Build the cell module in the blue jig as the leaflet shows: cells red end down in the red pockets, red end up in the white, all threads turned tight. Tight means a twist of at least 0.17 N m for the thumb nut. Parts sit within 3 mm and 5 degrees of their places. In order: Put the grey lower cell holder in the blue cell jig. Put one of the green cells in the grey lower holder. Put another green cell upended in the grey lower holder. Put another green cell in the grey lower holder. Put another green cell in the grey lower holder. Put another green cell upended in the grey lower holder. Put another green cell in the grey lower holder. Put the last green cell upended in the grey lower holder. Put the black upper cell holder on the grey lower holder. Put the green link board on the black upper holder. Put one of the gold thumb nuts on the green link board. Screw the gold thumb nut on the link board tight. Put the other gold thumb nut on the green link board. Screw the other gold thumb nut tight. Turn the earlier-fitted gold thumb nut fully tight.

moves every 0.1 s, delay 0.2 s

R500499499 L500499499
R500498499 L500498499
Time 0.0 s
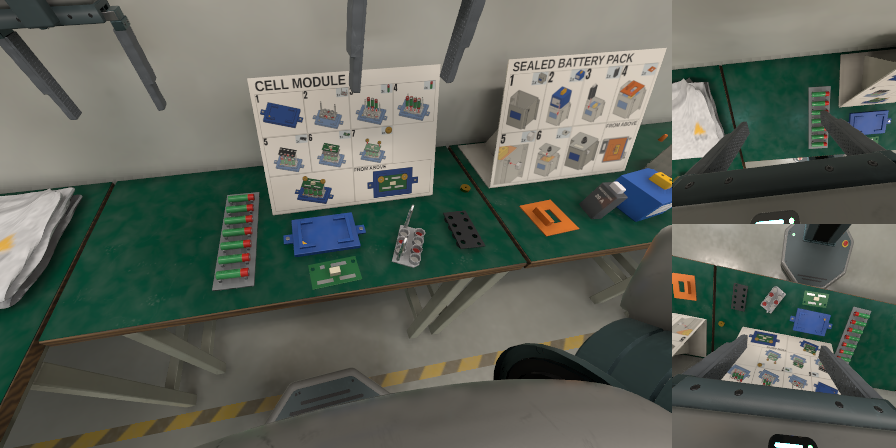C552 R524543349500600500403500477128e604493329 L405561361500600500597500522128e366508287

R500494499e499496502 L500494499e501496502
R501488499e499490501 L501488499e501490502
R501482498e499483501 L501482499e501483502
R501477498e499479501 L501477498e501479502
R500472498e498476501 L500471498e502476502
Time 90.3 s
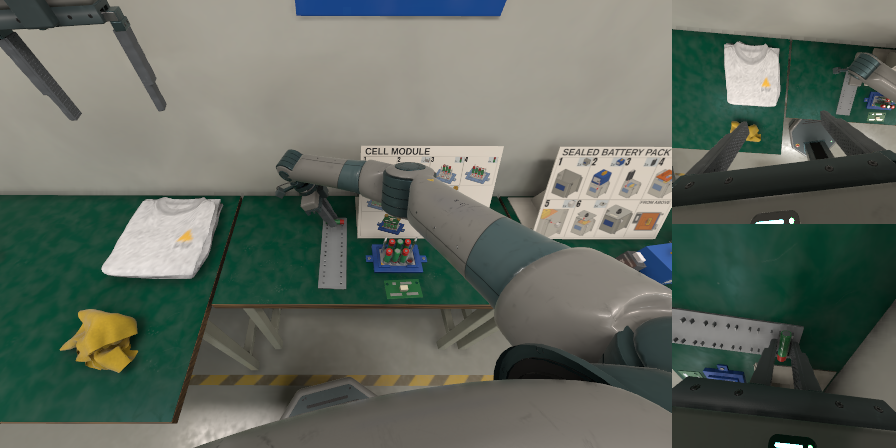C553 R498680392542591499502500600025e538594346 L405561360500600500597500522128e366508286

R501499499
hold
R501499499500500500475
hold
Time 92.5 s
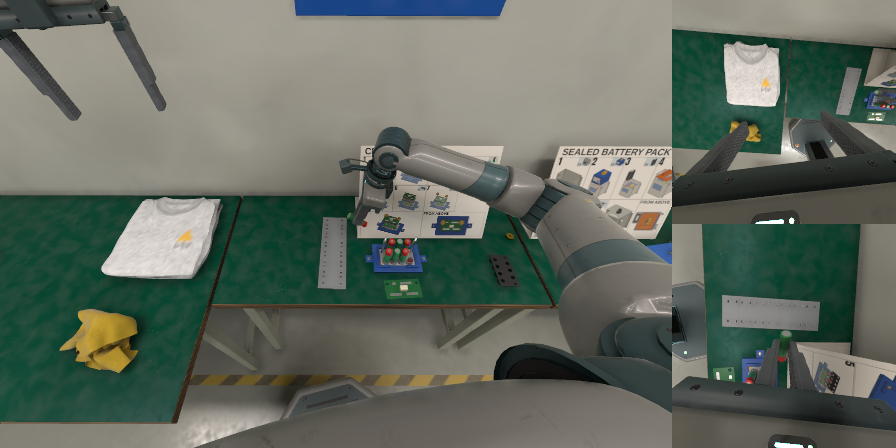C552 R518649370475596509513495599017e613595332 L405561361500600500597500522128e366508286

R550485479504503529500
R542488483504503525500
R537490486503503522500
R532496488503503520500
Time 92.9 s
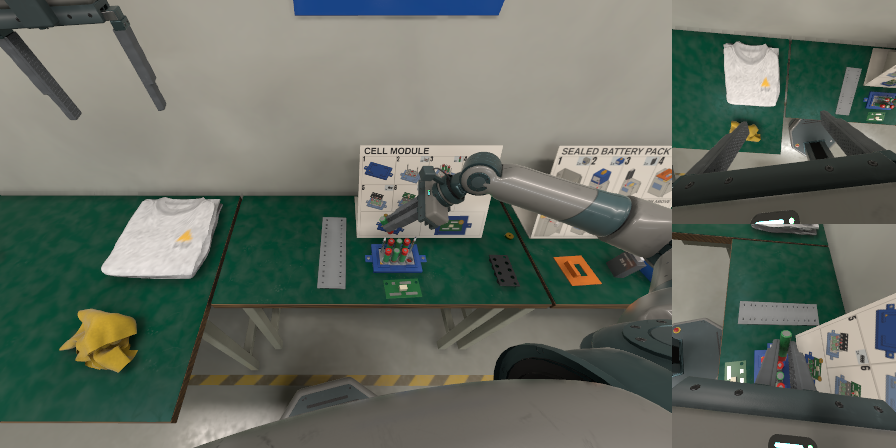C552 R537643362440579514518497598017e646584302 L405561361500600500597500522128e365508287

R527504489503503518500
R523511489503502516500
R521514489503502516500
R519516490503502515500
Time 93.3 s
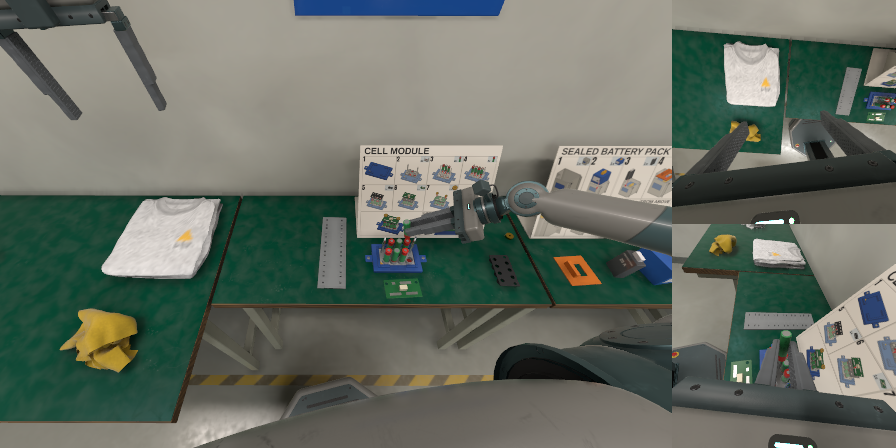C552 R548641358424563518522498598017e657572287 L405561361500600500597500522128e365508287

R513521493502502512500
R508522495502501507500e496532485
R503515496
R501506497501500501500
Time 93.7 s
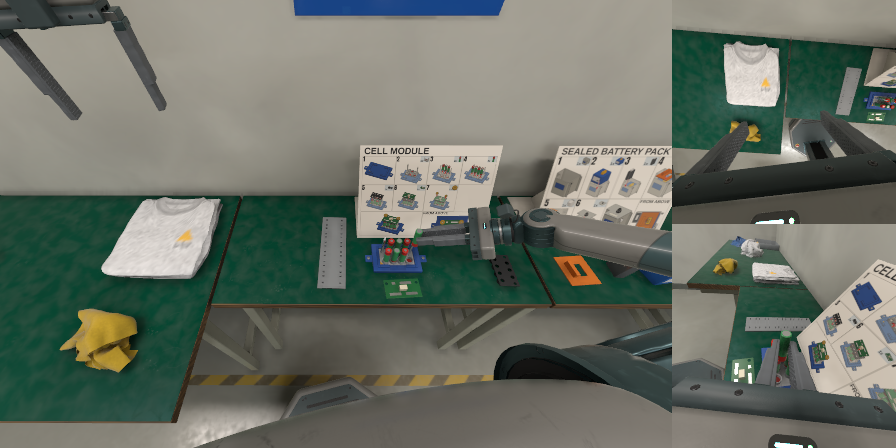C552 R556648354414545522525500597017e658575280 L405561361500600500597500522128e365508287

hold
hold
hold
hold
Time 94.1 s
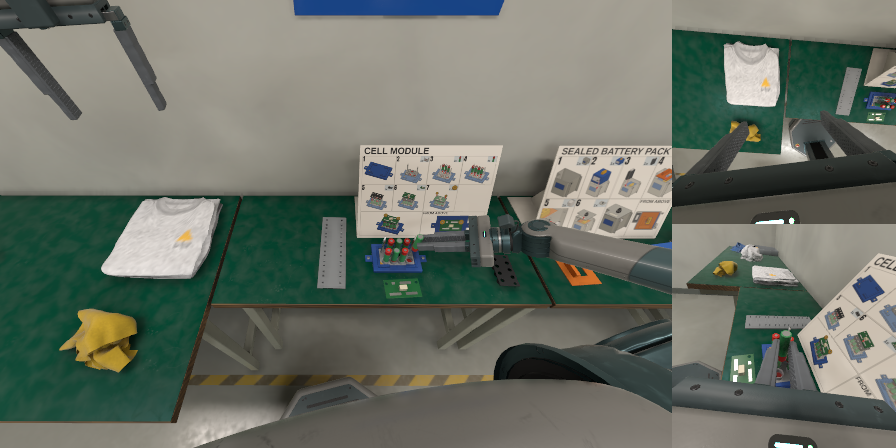C552 R557652354412542523525500597017e658580277 L405561361500600500597500522128e365508287

hold
R498498499
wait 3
R499510499e495516498
R499521499499500500500e492527495
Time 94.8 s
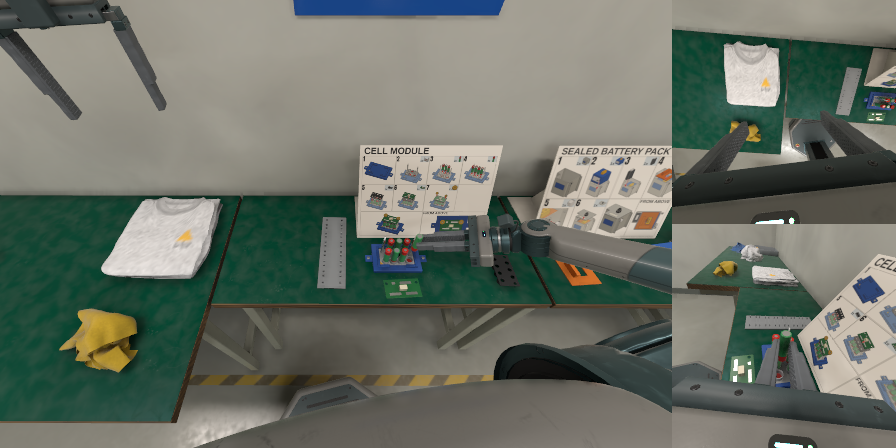C552 R557652354412542523525500597017e658581277 L405561361500600500597500522128e365508287

R499532499
R500535499
R499531499
R499523499
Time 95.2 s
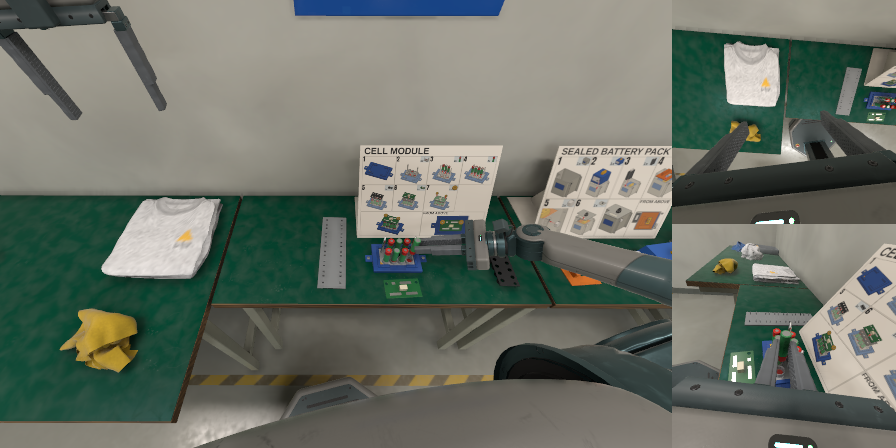C552 R557659354412542523525500597017e655588276 L405561361500600500597500522128e365508287

R499515499
R500511498
R500507498
hold
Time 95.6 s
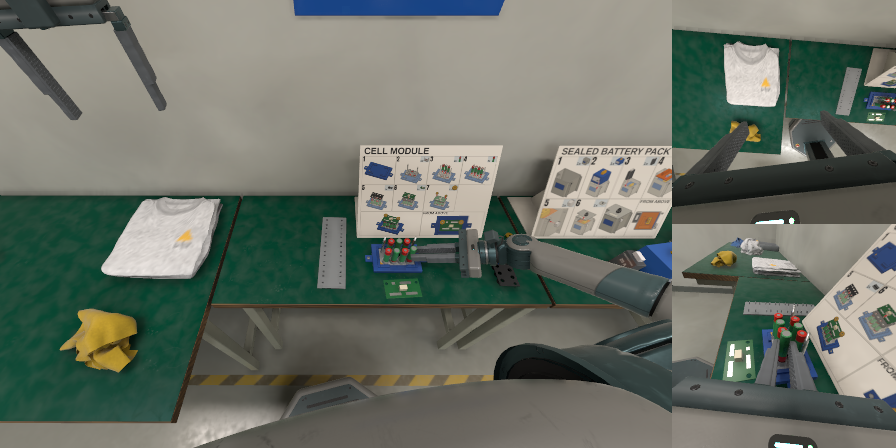C552 R557668354412542523525501597017e652596275 L405561361500600500597500522128e365508287

hold
hold
R499499499500500500510
R499499499500500500508
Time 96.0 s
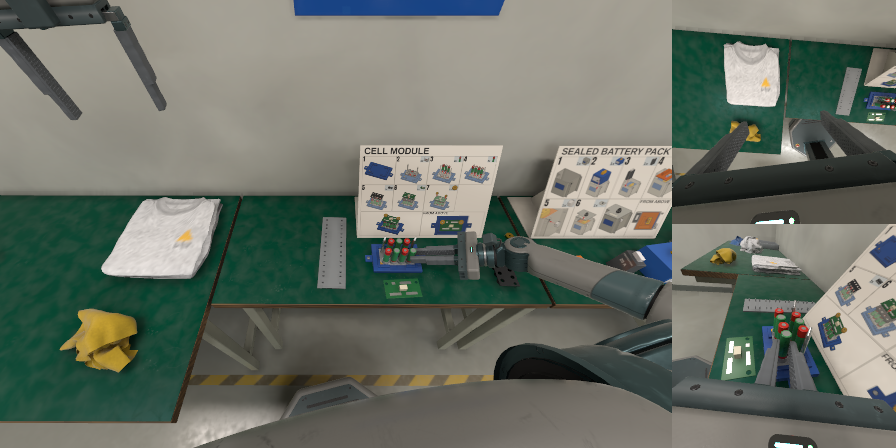C552 R557670354412542523525500597017e651598274 L405561361500600500597500522128e365508287

hold
R500499499
R500497499
R500485499
R500471499
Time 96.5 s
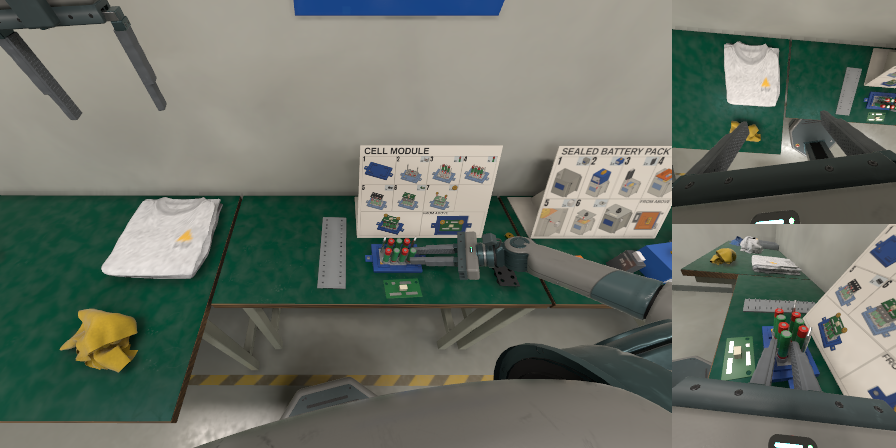C552 R556670354412542523525501597025e651598275 L405561361500600500597500522128e365508287

R500463499
R499464499
R499475499
hold
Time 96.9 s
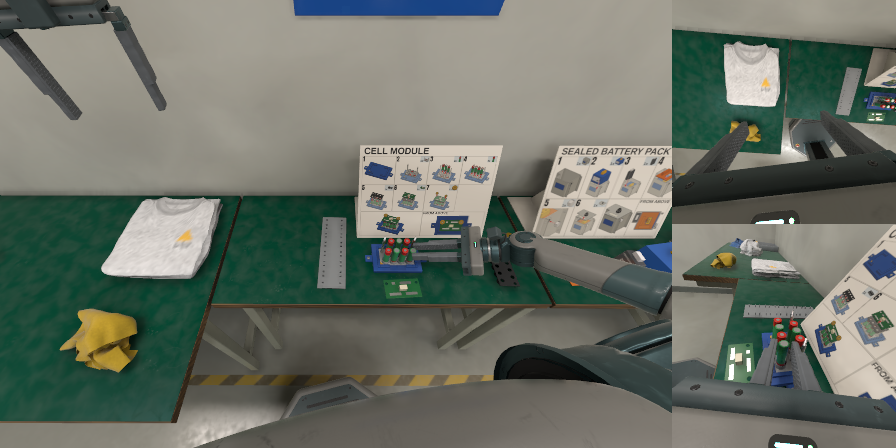C552 R557663354412542523525500597025e654592275 L405561361500600500597500522128e365508287

hold
hold
hold
R511491496502497498540
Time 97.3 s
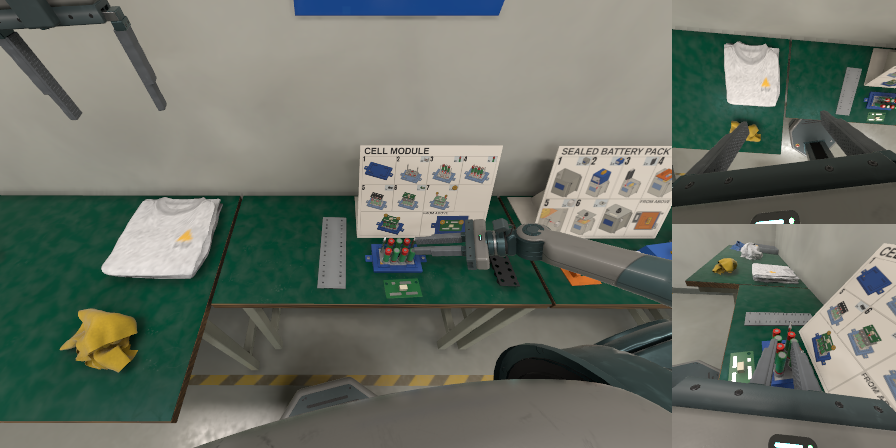C552 R557657354412542523525501597025e656587276 L405561361500600500597500522128e365508287

R523486493504492494540
R538488490509481487533
R547496489514471481500
R555504490517464477500
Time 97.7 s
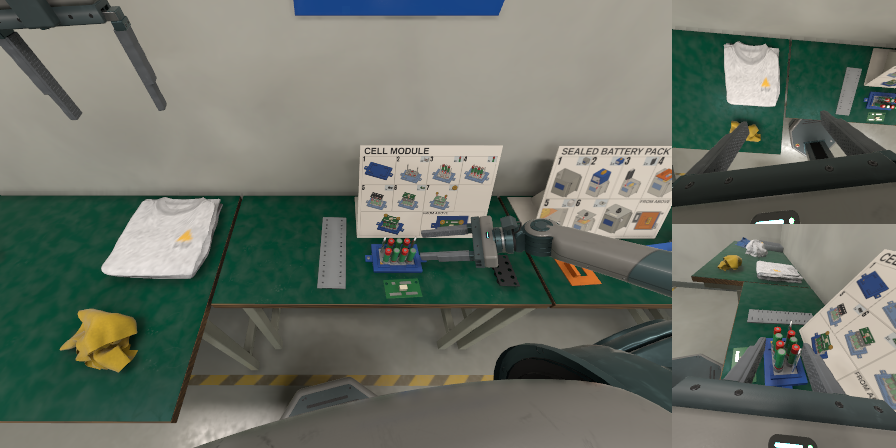C552 R562654353413546519519497598069e657582276 L405561361500600500597500522128e365508287

R559509490518462475500
R560513490518462475500
R561516490518462474500
R561518492518462474500
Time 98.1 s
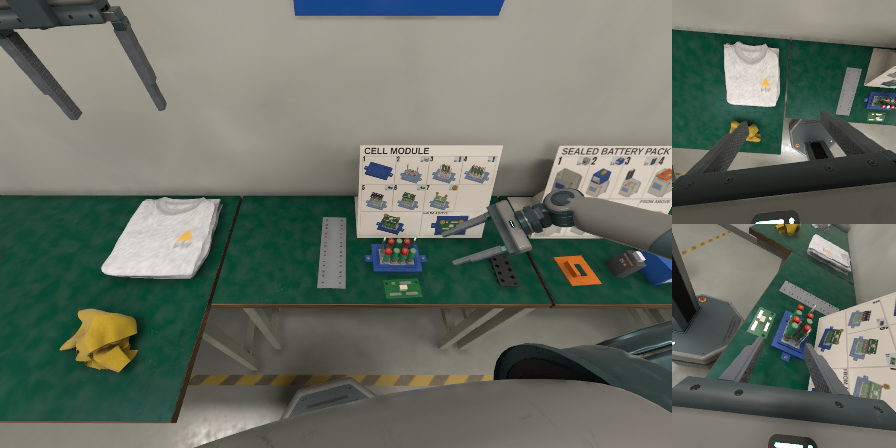C552 R581656350425566496474476594072e659573280 L405561361500600500597500522128e365508287

R561520494518461474500
R560522495518461474500
R559524497519461474500
R557525498519462474500
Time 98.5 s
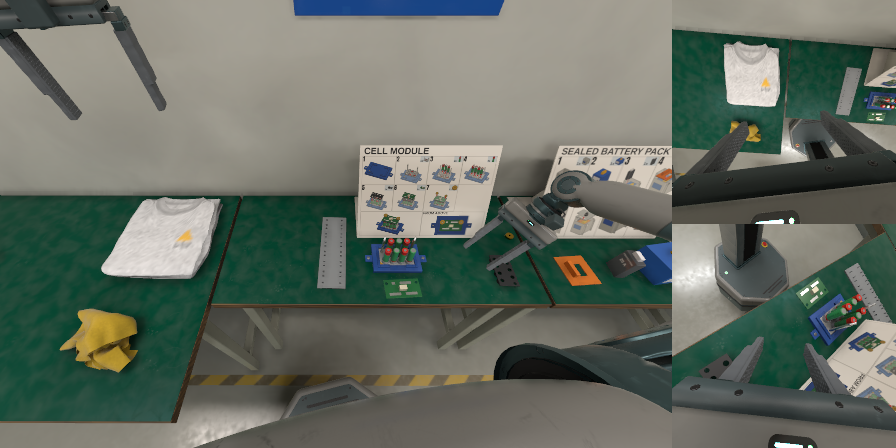C552 R602662348454588485428473564072e659570283 L405561361500600500597500522128e365508287

R553524498517464475500
R543520499515470480500
R533515500511477484500
R519508500507487491500
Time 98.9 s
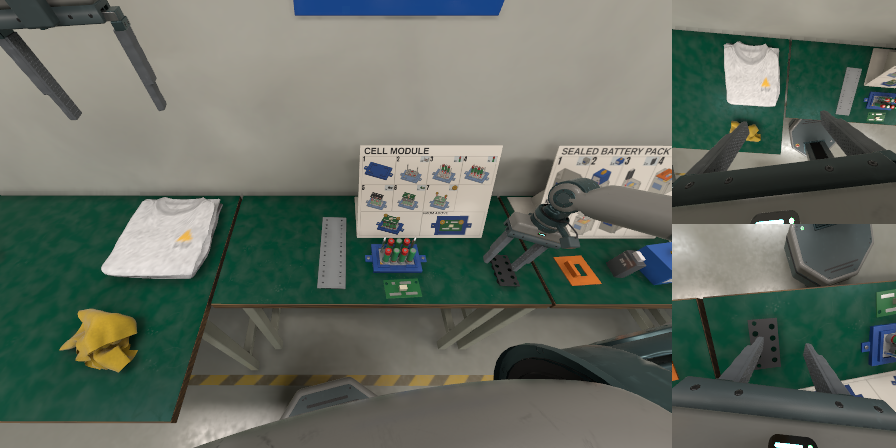C552 R622672347488599493402490520072e659565282 L405561361500600500597500522128e365508287

hold
hold
hold
R499508499500500499500
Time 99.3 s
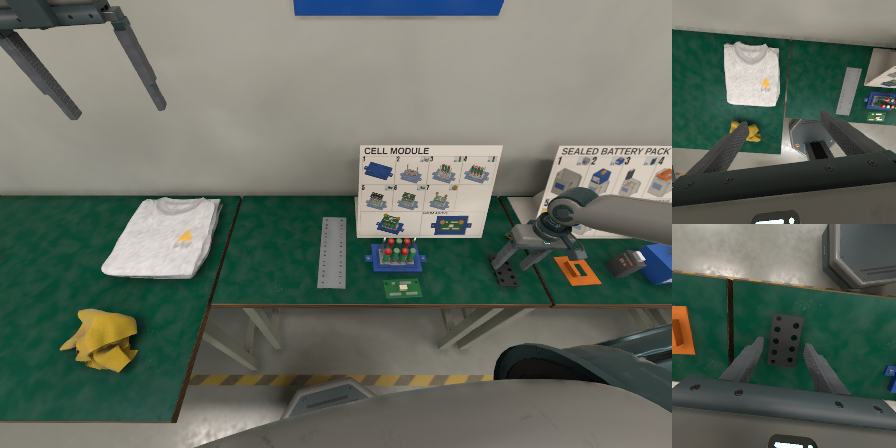C552 R629675348499600500400499504072e660562282 L405561361500600500597500522128e365508287

R499516499
R499521499
R499517499
R499510499
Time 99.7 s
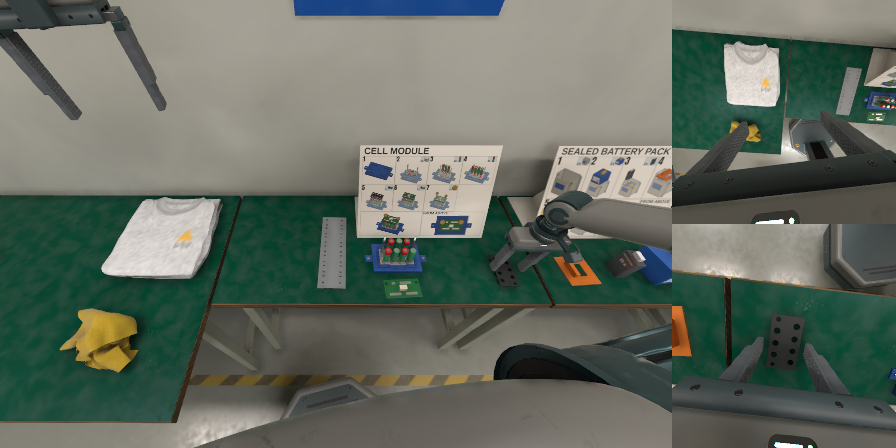C552 R629678348500600500400500503072e660565282 L405561361500600500597500522128e365508287

R499504499
hold
hold
hold
